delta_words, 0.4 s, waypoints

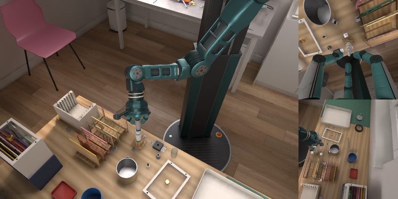R -53 784 537, 0 100 -1, -9 0 100, 32, tips 0 -24 152, 21 12 153, -21 12 153. Base. Camera 959, 0 76 65, 100 0 0

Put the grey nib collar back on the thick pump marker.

R right 46 up 1 near 36 cw 6 open 2t500499500i501501500m499500500 B500500500
